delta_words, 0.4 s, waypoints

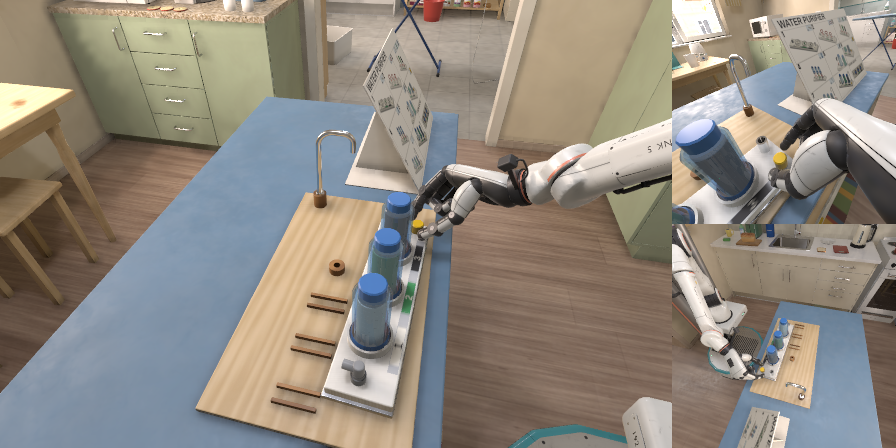R 163 546 618, -66 74 -13, -20 -1 98, 21, tips 22 37 176, 21 97 179, 9 62 98, -14 57 87, -30 56 79. Base. Camera 606, -1 66 75, 100 2 0

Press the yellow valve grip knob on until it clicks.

R right 1 up 19 near 3 open 1t500499500i500499500m500500505r500500504l500500503 B500501500
